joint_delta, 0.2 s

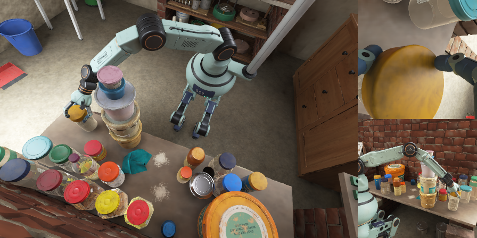R joints 52 60 66 82 28 -37, 519 -566 184, 63 -24 -74, 4 -94 34, 74, tips 0 -53 146, 25 16 145, -46 27 146. Torso joints 65. Base. Camera 765 11 977, -51 -8 -86, -37 92 13

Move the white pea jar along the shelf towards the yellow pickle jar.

R501499504507501492485t499527496i483487492m532475491 B500500500
